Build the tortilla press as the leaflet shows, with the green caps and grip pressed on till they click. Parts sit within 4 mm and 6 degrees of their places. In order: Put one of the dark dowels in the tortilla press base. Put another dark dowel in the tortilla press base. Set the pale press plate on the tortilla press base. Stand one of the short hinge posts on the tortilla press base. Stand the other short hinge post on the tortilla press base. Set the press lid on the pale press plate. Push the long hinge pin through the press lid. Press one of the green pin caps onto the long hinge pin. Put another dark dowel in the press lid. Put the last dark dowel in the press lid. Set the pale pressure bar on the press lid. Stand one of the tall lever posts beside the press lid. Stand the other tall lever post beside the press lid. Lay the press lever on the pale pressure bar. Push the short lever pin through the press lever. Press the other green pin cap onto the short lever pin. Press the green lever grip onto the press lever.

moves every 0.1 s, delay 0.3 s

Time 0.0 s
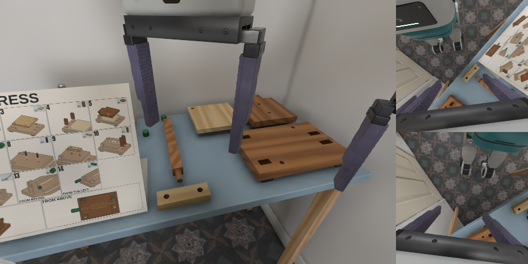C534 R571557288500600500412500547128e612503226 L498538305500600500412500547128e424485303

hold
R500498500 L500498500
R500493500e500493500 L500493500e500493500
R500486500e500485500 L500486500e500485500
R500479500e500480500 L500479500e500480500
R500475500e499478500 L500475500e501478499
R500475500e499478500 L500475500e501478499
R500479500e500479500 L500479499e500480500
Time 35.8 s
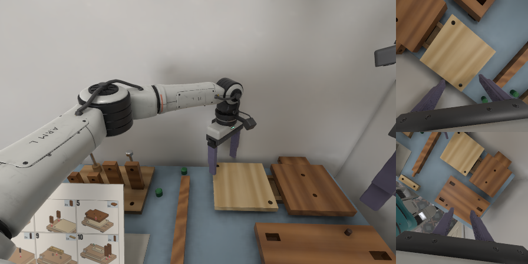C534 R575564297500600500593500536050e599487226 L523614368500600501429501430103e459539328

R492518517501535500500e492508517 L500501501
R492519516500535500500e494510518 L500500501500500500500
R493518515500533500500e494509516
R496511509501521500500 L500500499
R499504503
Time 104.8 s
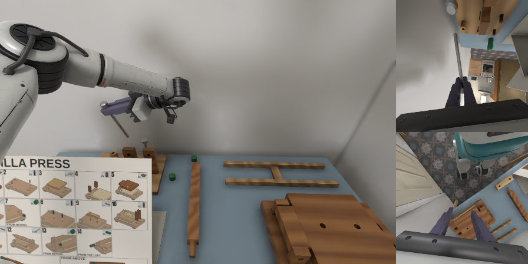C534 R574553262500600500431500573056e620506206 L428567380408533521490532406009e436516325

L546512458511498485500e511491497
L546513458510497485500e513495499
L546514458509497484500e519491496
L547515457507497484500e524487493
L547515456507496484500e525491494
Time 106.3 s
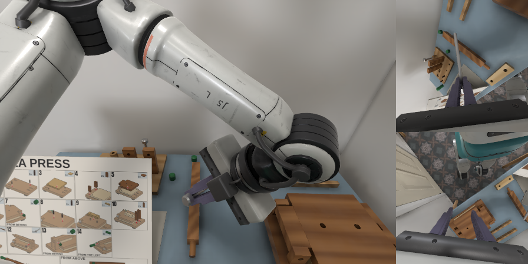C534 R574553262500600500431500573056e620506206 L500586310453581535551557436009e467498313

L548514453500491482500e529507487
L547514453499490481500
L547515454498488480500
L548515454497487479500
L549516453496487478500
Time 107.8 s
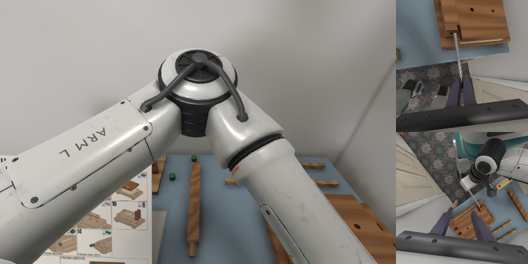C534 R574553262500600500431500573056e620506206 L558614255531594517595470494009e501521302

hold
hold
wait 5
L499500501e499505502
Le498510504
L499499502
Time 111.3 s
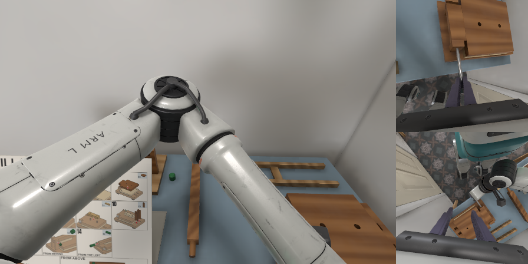C534 R574553262500600500431500573056e620506206 L558616269534592516594466497009e490532314

L500500506
L500500506
L500500506
L500499506
L500499506e497495501
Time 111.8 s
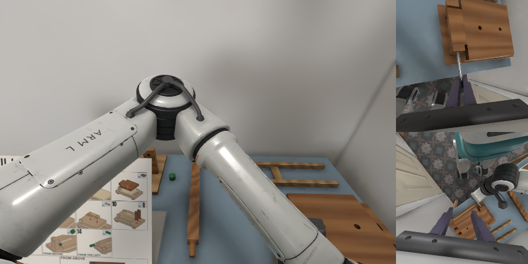C534 R574553262500600500431500573056e620506206 L558616272534592516594466497009e488532316

L500500505
L500500505
L500499506
L500499507
L500500506
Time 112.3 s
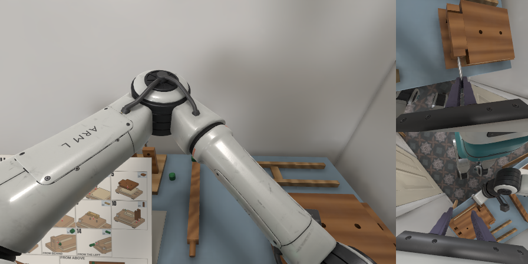C534 R574552262500600500431500573056e620506206 L558616275534593516594466497009e486530317

L500500505
L500500506
L500499506
L500499506
L500499506
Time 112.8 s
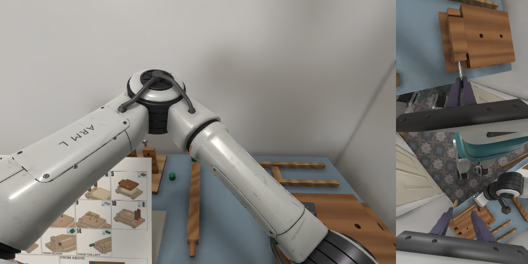C534 R574552262500600500431500573056e620506206 L558616278534592516594466497009e484530318

L500500506
L500500506
L500499505
L500499505
L500499506
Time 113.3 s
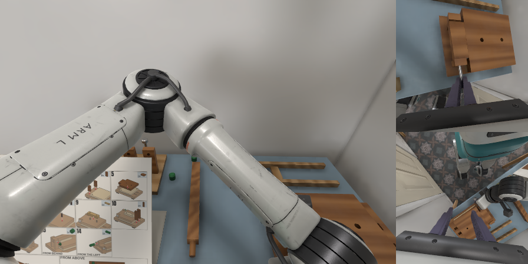C534 R574552262500600500431500573056e620506206 L558616282534593516594466497009e482530319

L500500506
L500500506
L500499505
L500499506
L500499506
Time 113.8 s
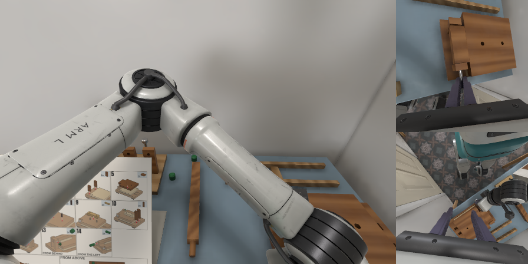C534 R574552262500600500431500573056e620506206 L559616285534593516594466497009e481531320

L500499506
L500499506
hold
hold
hold
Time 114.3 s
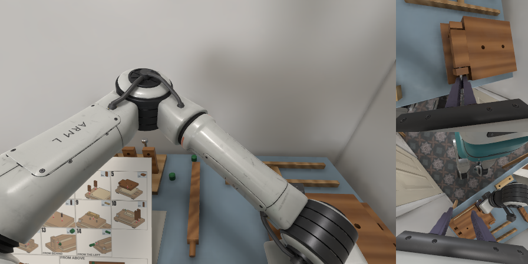C534 R574552262500600500431500573056e620506206 L559616288534593516594466497009e479531321

L500500500500500500510
L500500500500500500508
hold
hold
L497493500
L493480500e493485501
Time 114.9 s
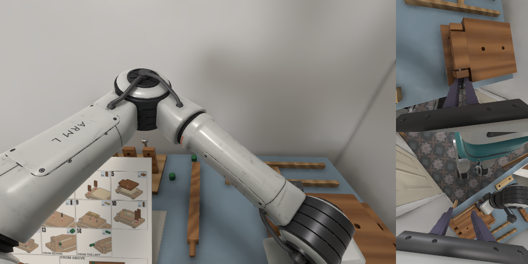C534 R574552262500600500431500573056e620506206 L559616289534593516594466497019e478531321

L491476494498501500500
L495487482493503500500
L498498474490504500500
L500501471489504501500
L501504477491503501483
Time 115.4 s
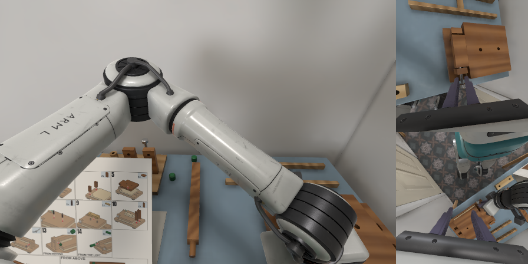C534 R574553262500600500431500573056e620506206 L556609287535593514594465496017e476527322

L504509488
L505514497
L505515500
L504511500
hold
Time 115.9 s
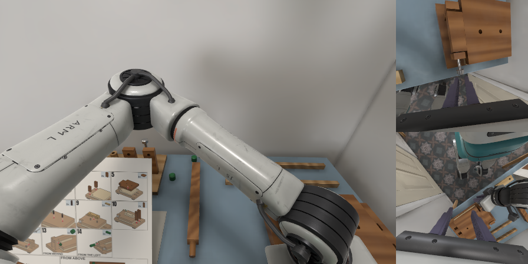C534 R574553262500600500431500573056e620506206 L557612276534594499594466496017e476531322

L500501502
L500500504
L500500504
L500500502
L500500501
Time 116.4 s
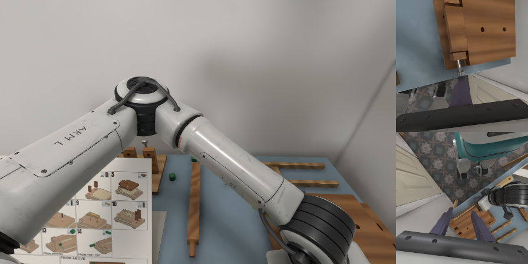C534 R574553262500600500431500573056e620506206 L558616276534594499594466497000e477534322

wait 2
L500500501
L500500503
L500500505
L500500506
L501500506e496497502
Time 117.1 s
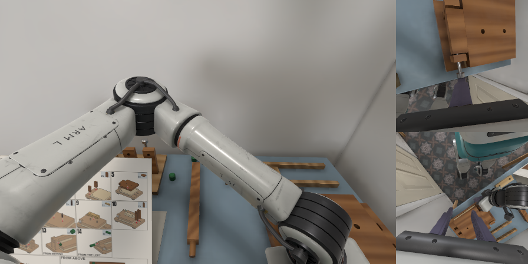C534 R574553262500600500431500573056e620506206 L558616278534594499594466497000e477534322

L501500506e496497502
L500500506e497497501
L500500506e497499501
L500500506
L500500506
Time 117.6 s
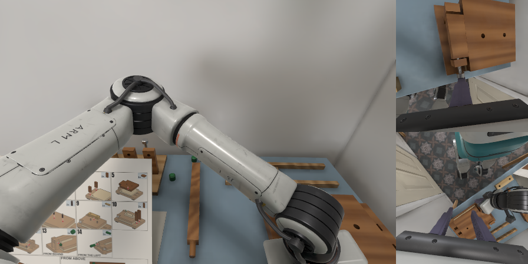C534 R574553262500600500431500573056e620506206 L558616281534594499594466497000e475534323

L500500506
L500500506
L500500505
L500500505
L500500505
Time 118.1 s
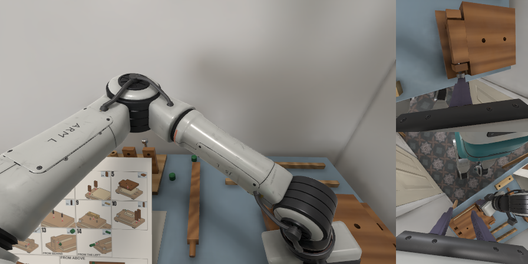C534 R574552262500600500431500573056e620506206 L558615284534594499594466497000e474533323

hold
hold
hold
L500500498
L500498496
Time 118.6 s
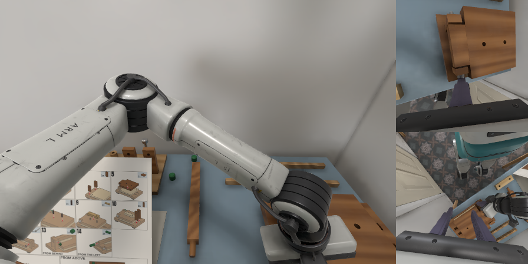C534 R574552262500600500431500573056e620506206 L558615286534594499594466497000e472534324

L496489495
L493479496
L495475498
L498477500
L500485500
L500493500
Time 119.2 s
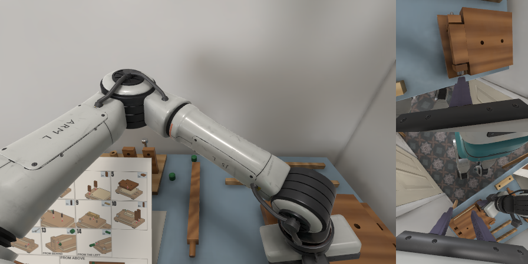C534 R574552262500600500431500573056e620506206 L557611284534594499594466497000e471531324

hold
hold
L500500500
hold
B500500499
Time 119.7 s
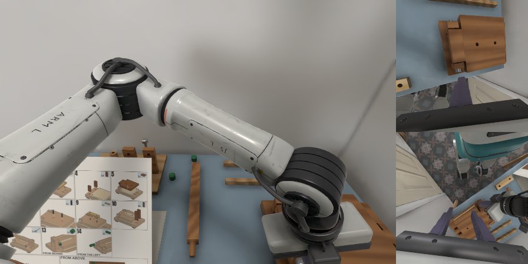C534 R574552262500600500431500573056e620506206 L556604284534594499594466497000e470528324

B500500491
B500500477
B500500461
R501500499 L501500499 B500500448
B500500438
B500500432
R500500499 L501500500 B500500431
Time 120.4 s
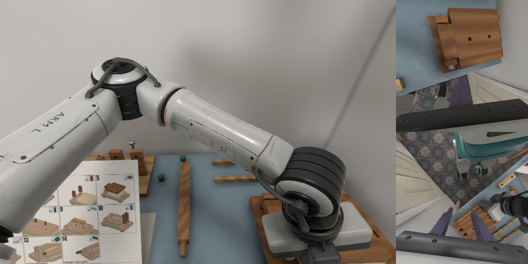C534 R574552262500600500431500573056e620506209 L556603284534594499594466497000e468528323

B500500434
B500500442
L499500500 B500500453
B500500467
B500500483
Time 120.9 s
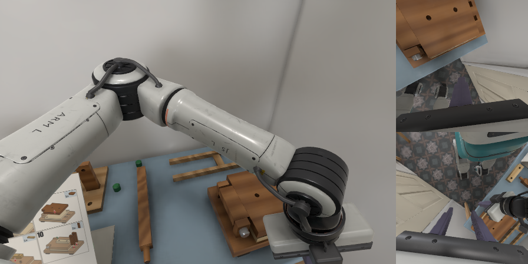C534 R575552262500600500431500573056e620506209 L557604284534594499594466497000e468528323

R499500501
L499500501
R500500501
hold
hold
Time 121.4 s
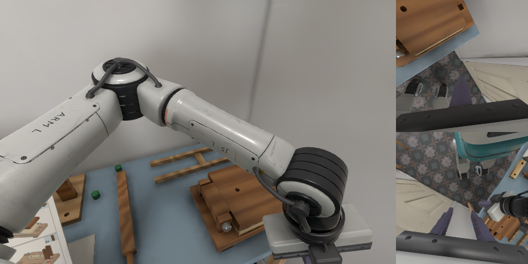C534 R574552262500600500431500573056e620506206 L556604284534594499594466497000e471528324

hold
L498500501500500500540
L487498506500501500540
L473496513500501500540
L459498520501503502540
L449501525501507506522
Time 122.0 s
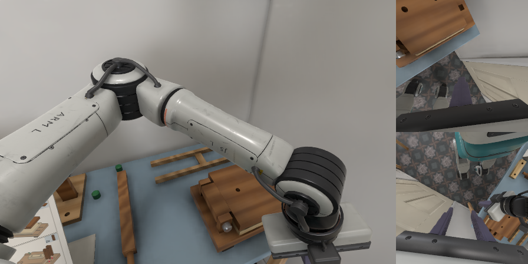C534 R575552262500600500431500573056e620506206 L556604284534594499594466497000e470528324

L444504526502513512500
L442505526503518516500e468494500
L441506526502521519500e474494499
L440506526500523521500e479496499
L440506527499524521500
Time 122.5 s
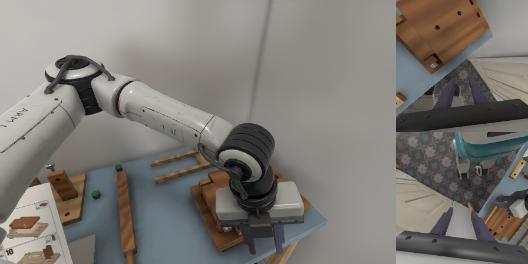C534 R575552262500600500431500573056e620506206 L533603295526597497595474485041e448527328

L440506527498524521500
L440506526496524521500
L439506526493524522500
L439507527492523522500
L440507527491522521500e494502499
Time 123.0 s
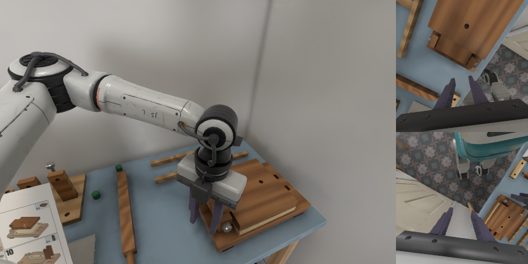C534 R575553262500600500431500573056e620506206 L501607310489599495584507446041e436526327

L441506527489521520500
L442506527487520520500
L442507527486519520500
L442508526485518519500
L443509526485516518500
